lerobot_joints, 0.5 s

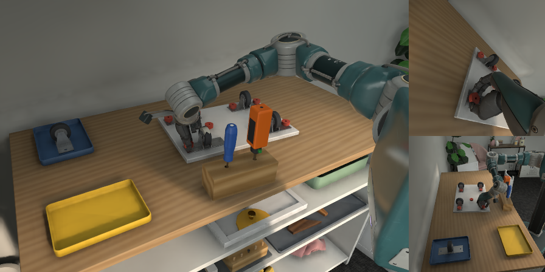R joints 92 45 -105 99 58 -100 106, 554 -259 41, -18 -12 -98, 57 -83 0, 21, tips 17 29 124, 24 65 125, 6 66 125, -10 40 61, -21 40 55. Torso joints 609. Base. Camera 232 443 557, 30 -79 -54, -93 -37 3
{"j1.pos": 91.6, "j2.pos": 45.3, "j3.pos": -104.5, "j4.pos": 98.8, "j5.pos": 57.7, "j6.pos": -100.0, "j7.pos": 105.8, "grip.pos": 22, "thumb_x.pos": 16.8, "thumb_y.pos": 29.5, "thumb_z.pos": 123.7, "index_x.pos": 23.8, "index_y.pos": 65.5, "index_z.pos": 124.9, "middle_x.pos": 6.0, "middle_y.pos": 66.3, "middle_z.pos": 124.6, "ring_x.pos": -10.0, "ring_y.pos": 39.7, "ring_z.pos": 60.9, "little_x.pos": -20.9, "little_y.pos": 40.1, "little_z.pos": 54.8, "t1.pos": 609.1, "forward.pos": 0.0, "left.pos": 0.0, "turn_left.pos": 0.0}

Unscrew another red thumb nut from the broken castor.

{"j1.pos": 94.0, "j2.pos": 63.2, "j3.pos": -107.6, "j4.pos": 113.2, "j5.pos": 47.3, "j6.pos": -63.4, "j7.pos": 57.5, "grip.pos": 8, "thumb_x.pos": 14.3, "thumb_y.pos": 38.1, "thumb_z.pos": 121.3, "index_x.pos": 22.4, "index_y.pos": 60.0, "index_z.pos": 123.0, "middle_x.pos": 6.2, "middle_y.pos": 60.9, "middle_z.pos": 122.7, "ring_x.pos": -9.9, "ring_y.pos": 41.2, "ring_z.pos": 56.5, "little_x.pos": -21.2, "little_y.pos": 40.7, "little_z.pos": 51.8, "t1.pos": 610.3, "forward.pos": -0.1, "left.pos": 0.0, "turn_left.pos": 0.0}
